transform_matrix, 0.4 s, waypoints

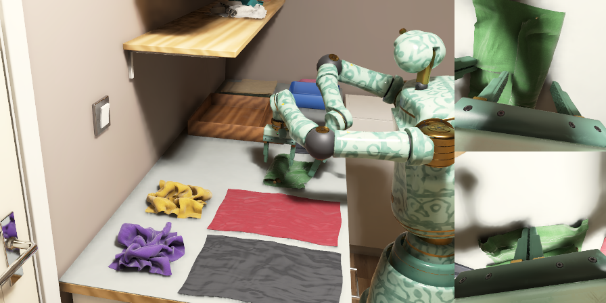R 442 20 18, 32 0 -95, 14 99 5, 2. L 560 9 46, 0 0 -100, 99 -10 0, 79. Base. Camera 466 1579 740, 16 -91 -39, -98 -19 3
right matrix: -0.936 0.137 0.325 0.442 0.146 0.989 0.004 0.020 -0.321 0.051 -0.946 0.018; gripper: 0.002
left matrix: 0.104 0.995 -0.001 0.560 0.995 -0.104 0.002 0.009 0.002 -0.001 -1.000 0.046; gripper: 0.079
base: 0.000 0.000 0.000

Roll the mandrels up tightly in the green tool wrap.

right matrix: -0.939 0.137 0.314 0.442 0.146 0.989 0.006 0.020 -0.310 0.051 -0.949 0.018
left matrix: 0.105 0.995 -0.001 0.560 0.994 -0.105 0.004 0.008 0.004 -0.001 -1.000 0.025
